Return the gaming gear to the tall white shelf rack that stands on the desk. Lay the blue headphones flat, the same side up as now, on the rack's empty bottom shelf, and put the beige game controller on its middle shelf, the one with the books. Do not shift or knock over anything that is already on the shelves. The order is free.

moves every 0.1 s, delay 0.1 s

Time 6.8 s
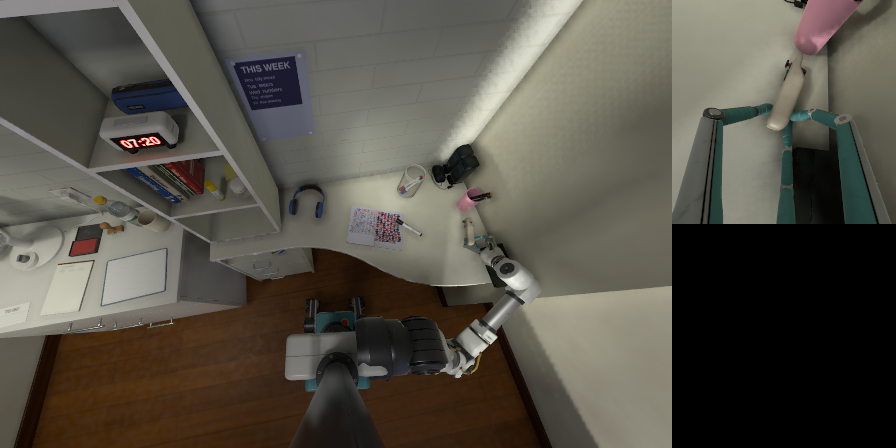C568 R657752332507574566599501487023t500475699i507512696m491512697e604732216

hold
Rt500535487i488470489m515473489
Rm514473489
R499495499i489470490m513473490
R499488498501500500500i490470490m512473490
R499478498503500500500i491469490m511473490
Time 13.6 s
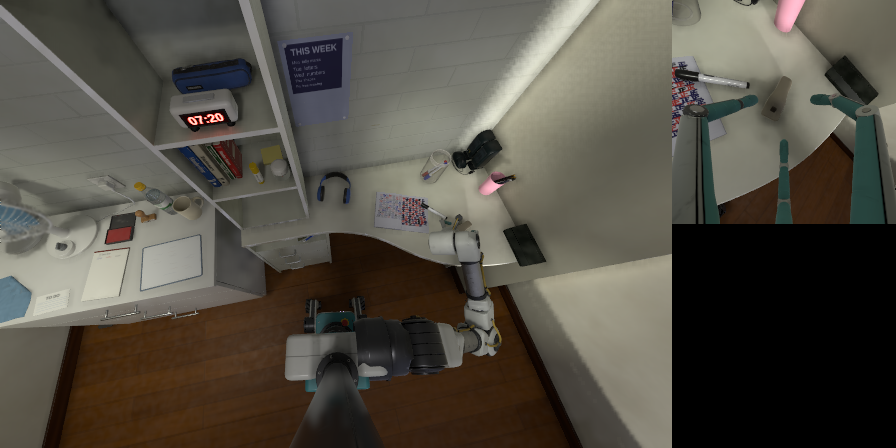C568 R630729332561571536552499415091t500449700i545526700m455526700e622718234

R504503501500500501500e505493494
R510508503e511485490
R517515505499500502500e518476486
R520520507499499503500e521471486
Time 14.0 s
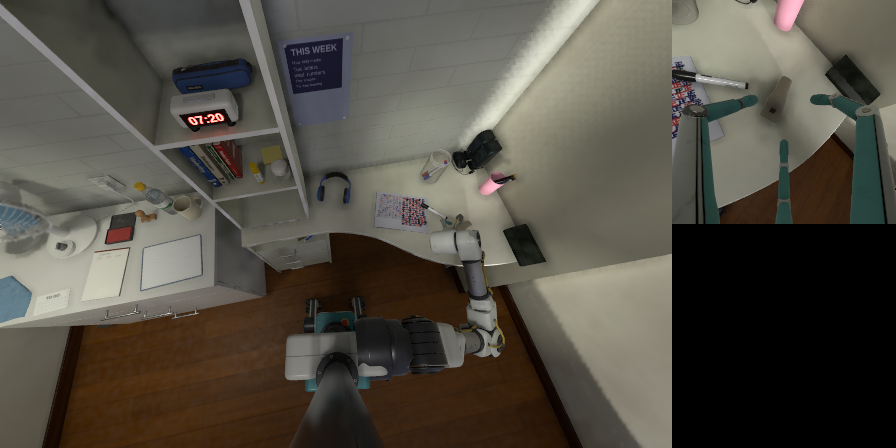C568 R632731333560571536552500414091t500449700i545526700m455526700e624716233

R519523507499499503500e519471487
R516524506e516474490
R511522505499500502500e514477493
R508520504e513478496
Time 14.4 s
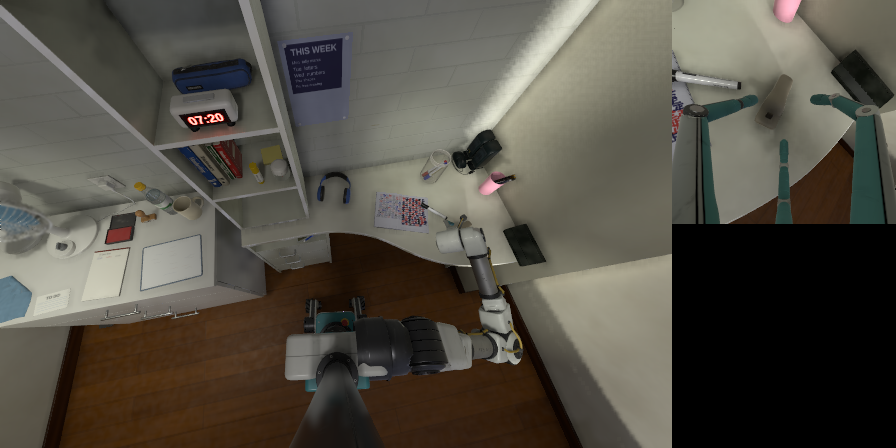C568 R638739336558573536552500415091t500449700i545526700m455526700e630706230

R505517503e510482498
R504514502t500503500i498499500m502499500e507486498
R501510500t500508500i493496500m507496500e503493498
R500506500t500512500i490494500m510494500
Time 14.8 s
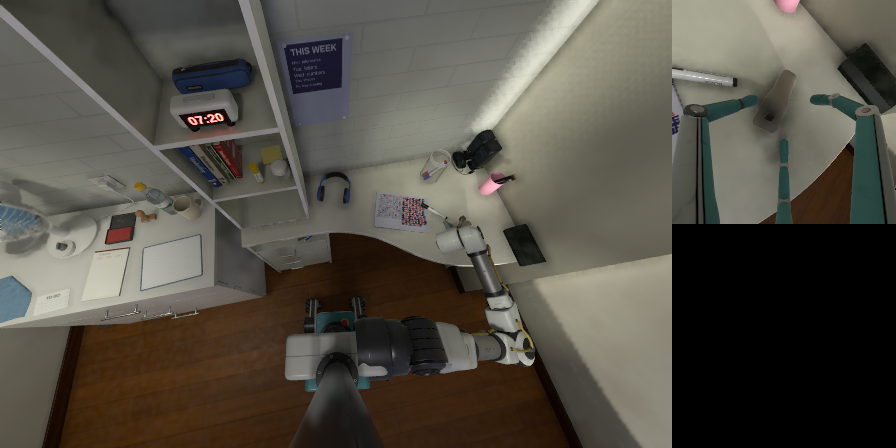C568 R640745337557574535552500415088t500450700i544526700m456525700e633700229

R499505499t500512500i490494500m510494500
R499505499t500512500i490494500m511494500
R499505499t500512500i489494500m511494500
R499506499t500507500i489494500m511494500
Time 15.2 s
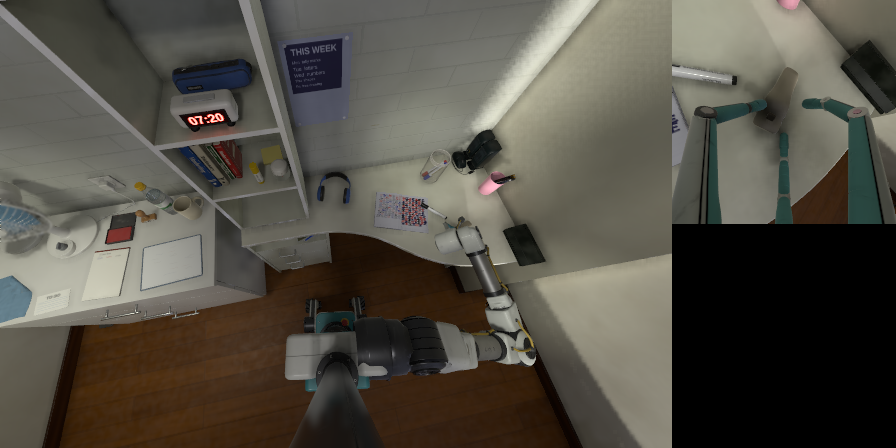C568 R640747337557574535552500415059t500464700i531518700m469518700e634699229

R500506499t500498500i489494500m511493500
Ri489493500m511493500
R501504498i489493500m511493500
Rt500508499i495497498m506497498
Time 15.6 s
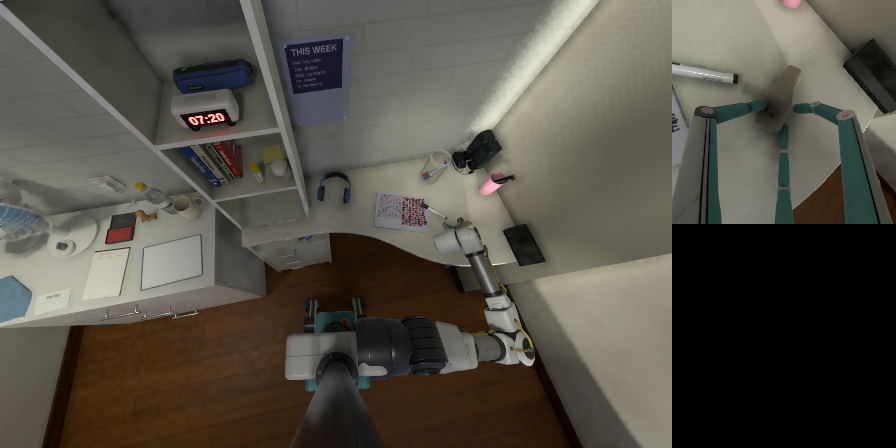C568 R640749338557574536553501415039t500462700i518510700m483510700e634700229

Rt500514498i492495496m509495496
hold
Ri494496498
Rt500509498i493494498m506496498
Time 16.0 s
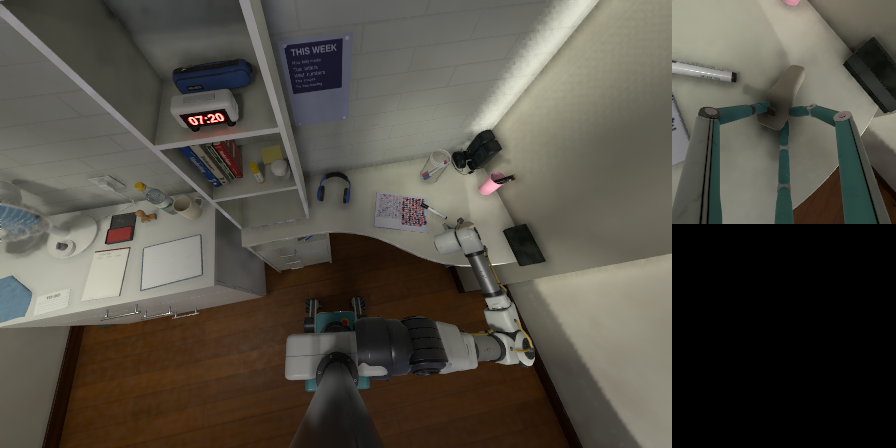C568 R640750337557574535552500415026t500469699i513508698m490506698e633700229

Rt500510498i492493497m507496498
Rt500511498i490492497m509495497
Rt500512497i489491495m510494496
Rt500513497i488490495m511493495
Rt500514497i487489494m512492495
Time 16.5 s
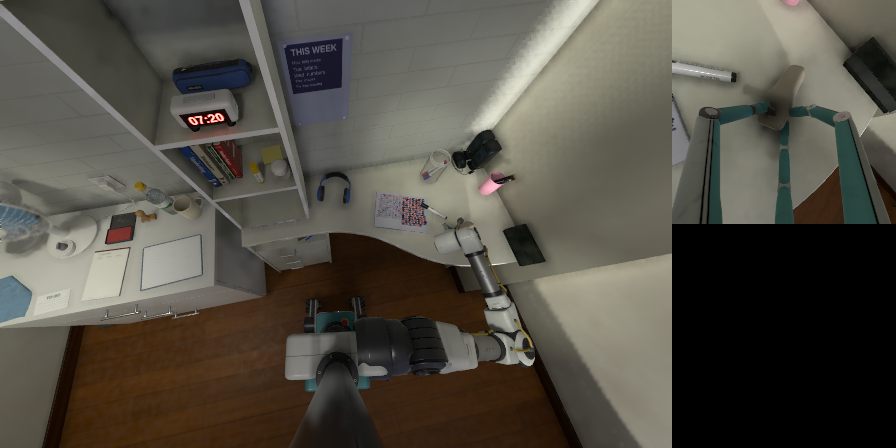C568 R640749337557574535552500415025t500470699i512509698m490506698e633700229

Rt500514497i486488494m514491494
R499495499t500516496i484487493m515491493
R498488499501500499500t500517496i483486493m516490493
R497478499502500498500t500518495i483485491m517489492e507487501
